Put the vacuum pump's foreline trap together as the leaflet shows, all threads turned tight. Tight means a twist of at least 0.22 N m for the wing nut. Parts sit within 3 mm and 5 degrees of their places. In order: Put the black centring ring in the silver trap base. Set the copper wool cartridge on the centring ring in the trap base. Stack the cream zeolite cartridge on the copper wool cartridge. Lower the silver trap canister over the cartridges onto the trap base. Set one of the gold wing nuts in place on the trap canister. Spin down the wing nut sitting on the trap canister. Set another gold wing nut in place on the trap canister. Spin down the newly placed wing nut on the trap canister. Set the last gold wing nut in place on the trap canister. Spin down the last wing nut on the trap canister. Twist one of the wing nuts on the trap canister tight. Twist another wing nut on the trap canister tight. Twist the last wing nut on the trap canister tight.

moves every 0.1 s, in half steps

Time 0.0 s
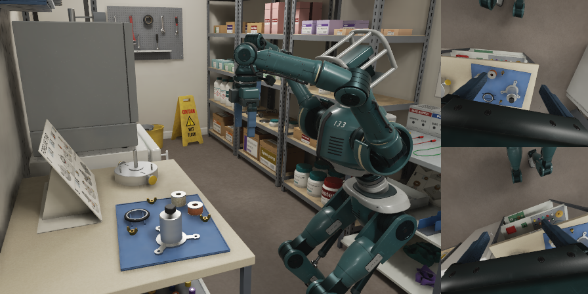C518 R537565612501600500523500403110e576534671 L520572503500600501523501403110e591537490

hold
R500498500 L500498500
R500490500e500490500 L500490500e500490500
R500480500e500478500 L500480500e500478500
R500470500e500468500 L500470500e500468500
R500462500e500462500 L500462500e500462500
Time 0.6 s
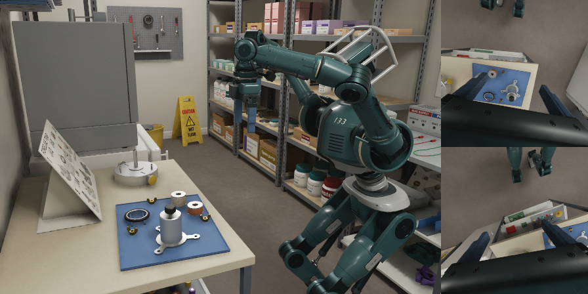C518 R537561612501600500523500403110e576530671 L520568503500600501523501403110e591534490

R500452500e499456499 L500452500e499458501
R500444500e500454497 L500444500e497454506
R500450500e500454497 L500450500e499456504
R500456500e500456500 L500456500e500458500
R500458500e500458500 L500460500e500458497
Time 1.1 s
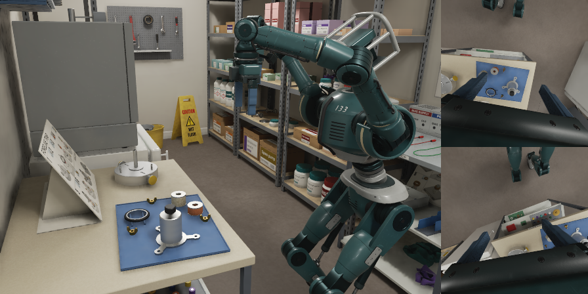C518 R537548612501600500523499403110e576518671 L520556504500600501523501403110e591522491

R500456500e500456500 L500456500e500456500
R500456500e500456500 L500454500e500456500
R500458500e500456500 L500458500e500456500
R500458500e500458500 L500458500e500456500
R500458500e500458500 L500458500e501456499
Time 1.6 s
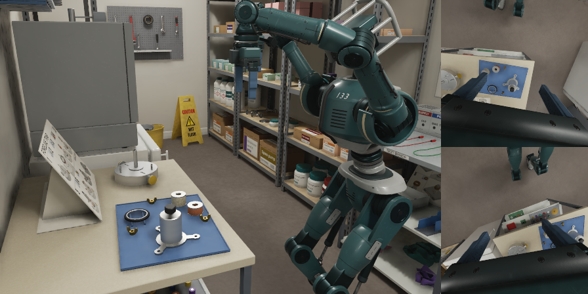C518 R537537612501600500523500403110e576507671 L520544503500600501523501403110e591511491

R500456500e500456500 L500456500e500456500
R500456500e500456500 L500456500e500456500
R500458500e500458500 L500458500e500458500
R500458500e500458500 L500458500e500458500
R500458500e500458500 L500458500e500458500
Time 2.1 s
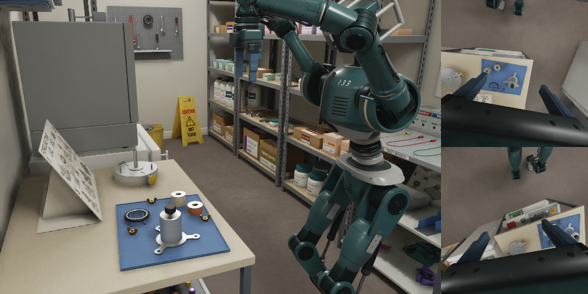C518 R537526612501600500523500403110e576496671 L520533504500600501523501403110e591500491

R500458500e500458500 L500456500e500458500
R500458500e500458500 L500458500e500458500
R500458500e500458500 L500460500e500458500
R500458500e500458500 L500460500e500458500
R500460500e500458500 L500458500e500458500
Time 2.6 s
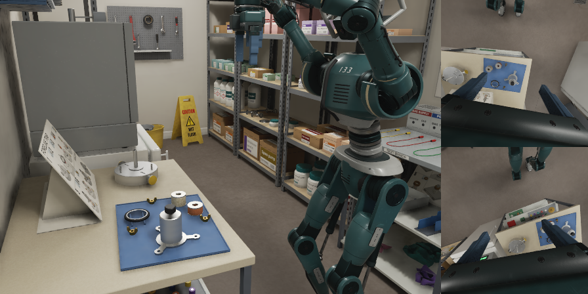C518 R537515612501600500523500403110e576485670 L520522504500600501523501403110e591489491

R500460500e501458501 L500458500e501458499
R500462500e500458503 L500462500e500458497
R500468500e499460504 L500470500e503458494
R500478500e499470504 L500478500e503468494
R500490500e500484503 L500488500e501484499
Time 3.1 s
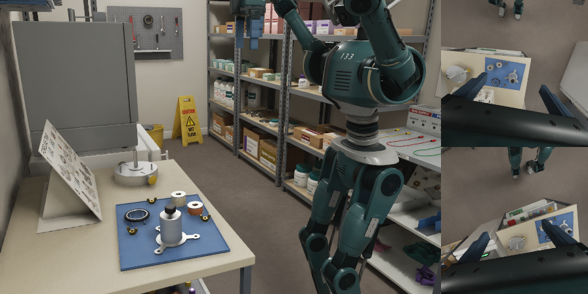C518 R537506612501600500523500403110e576475671 L520513504500600501523501403110e591478490

R500496500
hold
hold
hold
B503500504
B512501515
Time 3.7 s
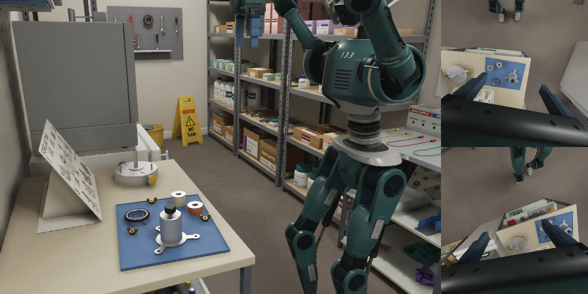C518 R537505612501600500524500403110e576474671 L520513503500600501523501403110e591478490

B525502530
B537504544
B547505556
B554507566
B560508573
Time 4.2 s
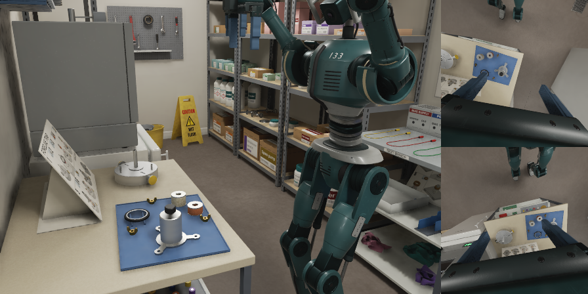C518 R515505588501600500539499408110e543474652 L516513478499600500539501408110e589478476

B562508576
B562508576
B560508574
B555507567
B547506558
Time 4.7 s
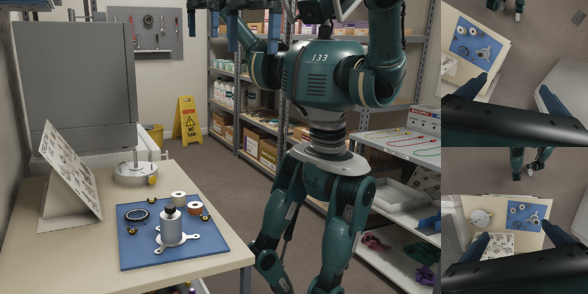C518 R488506542501600500562500422110e499474612 L518513436499600501562501422110e589478455

B537504546
B526503532
B514501517
hold
hold
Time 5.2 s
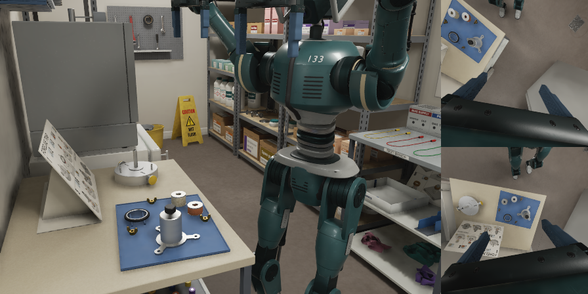C518 R481505523501600501570500428110e485474594 L522513421499600501570501428110e590478446

hold
hold
hold
hold
hold
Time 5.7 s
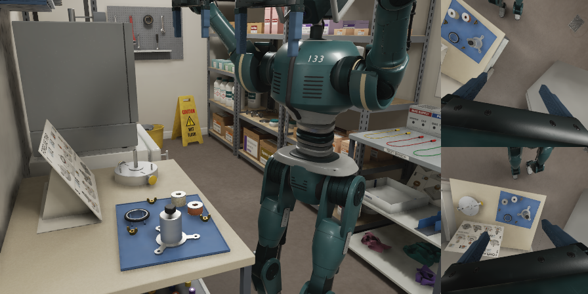C518 R481505524501600500570500428110e485474594 L522513421499600500570501428110e590478446

hold
R499494499
R499490499500502500500e493504496
R493502499500508500500e483514494
R483524497500514500500e475524497
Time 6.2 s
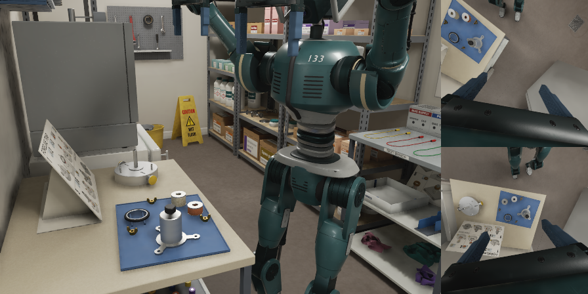C518 R481505524501600500568500427110e483475594 L522513421499600500570501428110e590478446

R472558494500522500500
R465588493500530500497
R460612494500534500500
R458624494500536500500e456552509
R458628494500538500500e458554505
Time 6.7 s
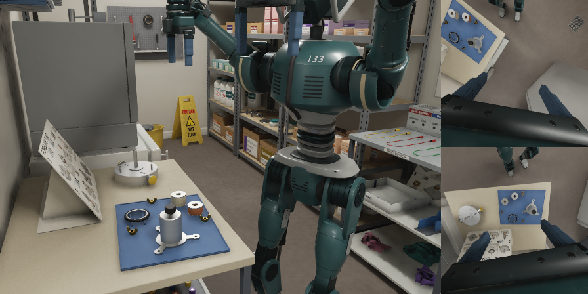C518 R472528522501600501546500411107e475485595 L522513421499600500570501428110e590478446

R456628492500538500500e459560501
R458626491499536501500e463558497
R458628491497536500497e462564495
R458626491497536500500e466562491
R458628491500538500497e468566487
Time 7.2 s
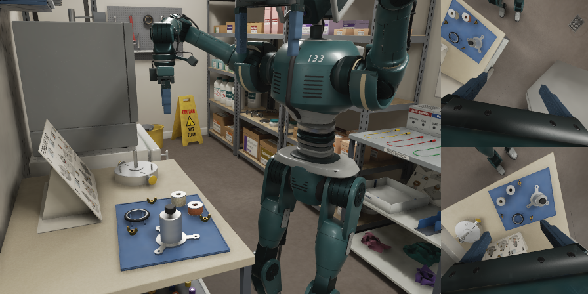C518 R460561520501600500514500401104e465501594 L522513421499600500570501428110e590478446

R458626491500538500500
R458626491499536501500
R458626491499536501500e479562479
R456626490499538501497e479574476
R455626491499538501500e483568469
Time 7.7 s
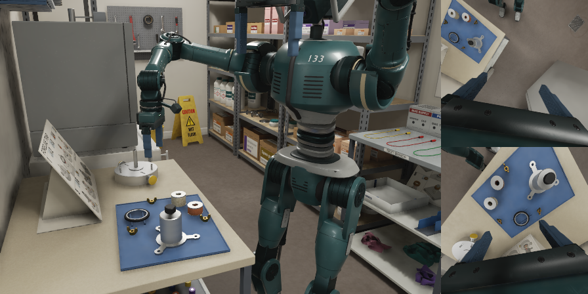C518 R449595518501600501480501402100e458517588 L522513421499600500570501428110e590478446

R455628491499538501500e488558459
R456626490499536501500e492554455
R456624490499536501500e495560452
R461612488499532501500e499558453 Le499502501
R466596491499526501500e502556456
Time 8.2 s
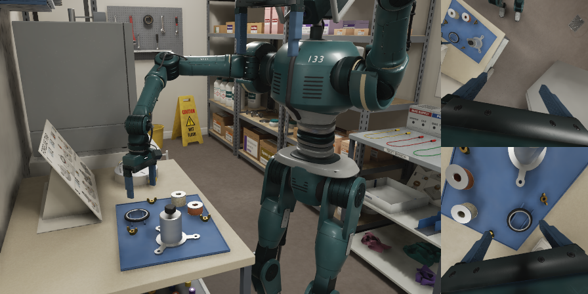C518 R438627516500600501450501414100e456533577 L522513421499600500570501428110e590478447

R477574494499518501500e505542470
R486550494499512501500e504530479
R493532496e503520486
R497520497e502514490
R499512499e501506496
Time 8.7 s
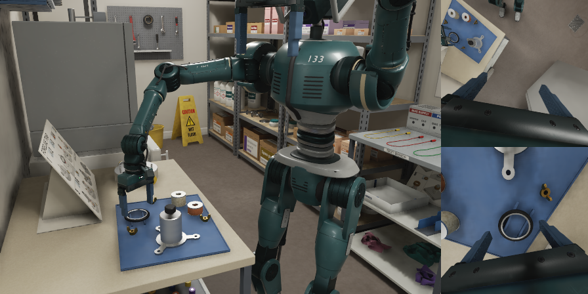C518 R435640515500600500441500419100e457541571 L522513421499600500570501428110e590478447

R499506499e501502499
R500504500e501500501
hold
hold
hold
R499504501
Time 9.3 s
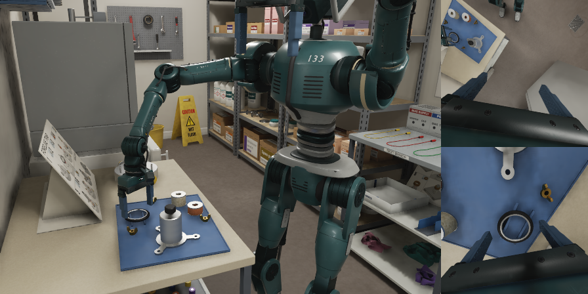C518 R435641515500600500442500419100e457541571 L522513421499600500570501428110e590478446

R496510501
R496518501
R496520501
R497518500
R497512500
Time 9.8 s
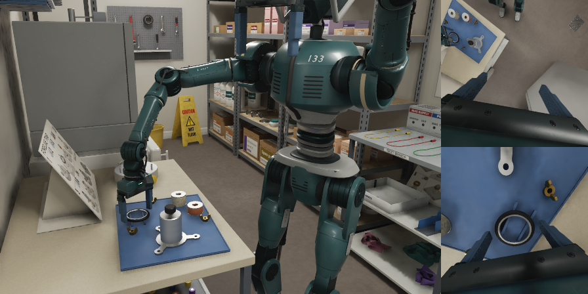C518 R434645516500600500442500419100e458544569 L522513421499600500570501428110e590478446

R500506500
hold
hold
R500500500500500500470
hold
hold
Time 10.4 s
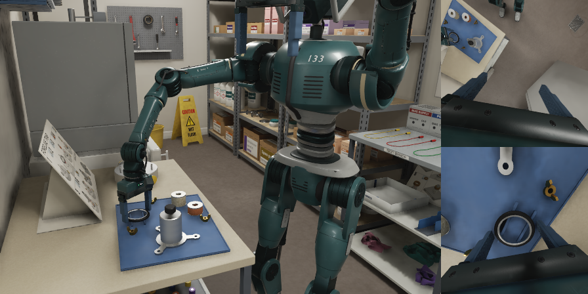C518 R434646516500600500442500419086e458545569 L522513421499600500570501428110e590478446

hold
hold
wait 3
R500490503
R497480508
R494466528
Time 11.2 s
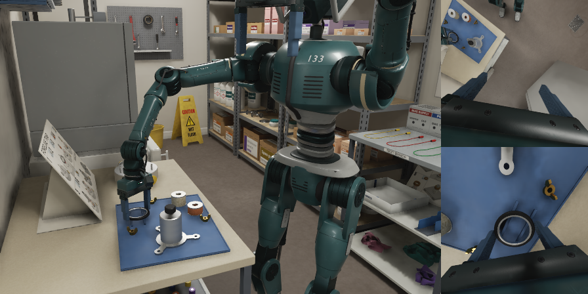C518 R434644516500600500442500419081e458543571 L522513421499600500570501428110e590478446

R488456554
R482450585499500499500e496470596
R475450609e504474616
R470450627
R469454631
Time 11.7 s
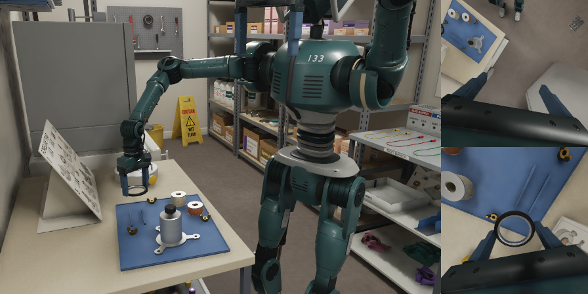C518 R429632539500600499442499419081e458536595 L522513421499600500570501428110e590478446

R470456633
R470456633501500501500
R469454634
R469454634
R469456634
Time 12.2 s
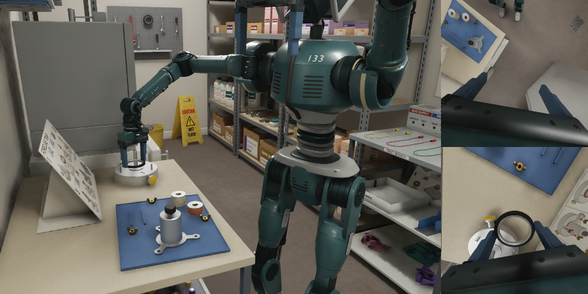C518 R422620574500600499442499419081e470533623 L522513421499600500570501428110e590478446

R469458634
R472464620
R475470603
R482486573501500501500
R490500547
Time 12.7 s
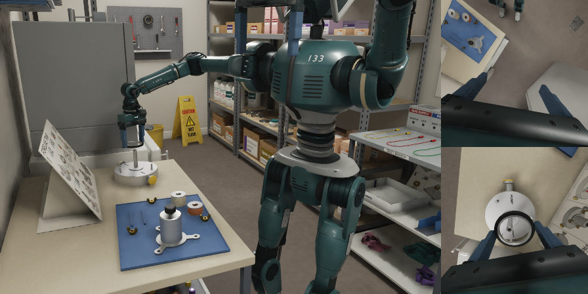C518 R416612603500600499442499419081e480534635 L522513421499600500570501428110e590478446

R494510523
R497514508
R500512500
R501508499
hold
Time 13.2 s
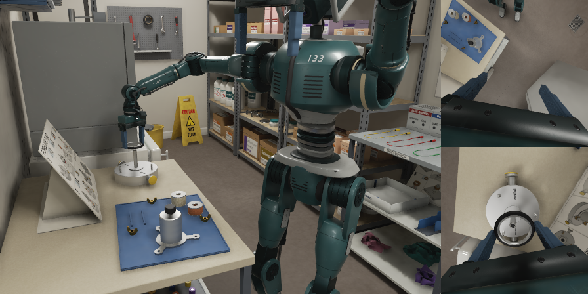C518 R416614606499600499442499419081e480534635 L522513421499600500570501428110e590478446

R499502499
hold
R500500500
hold
hold
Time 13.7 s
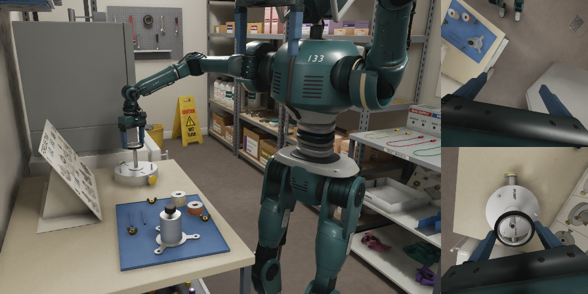C518 R415615606499600499442499419081e480534635 L522513421499600500570501428110e590478446

hold
R501500501
hold
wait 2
R501506499
R503514500
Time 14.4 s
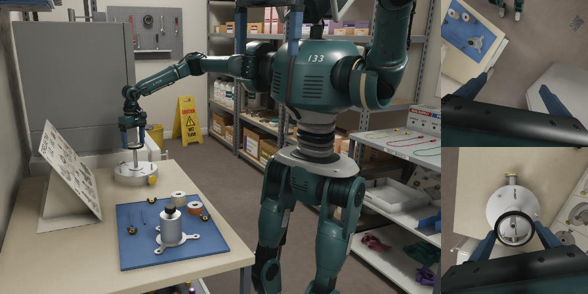C518 R416615606499600499442499419081e480534635 L522513421499600500570501428110e590478446

R504530501
R503544503
R503560503
R503568503
R501568501501500499500
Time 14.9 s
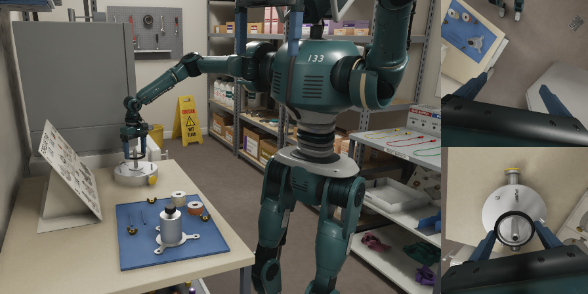C518 R416627606500600499442499419081e477535631 L522513421499600500570501428110e590478446

R501560501
R501544499
R503530500
R500516500
R500508500
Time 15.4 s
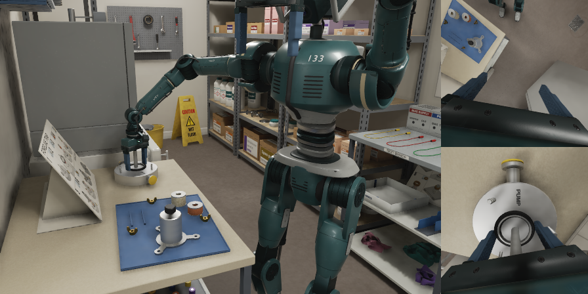C518 R416638606499600500442499419081e472537626 L522513421499600500570501428110e590478446

hold
R501504501
hold
hold
R501504501499500499515
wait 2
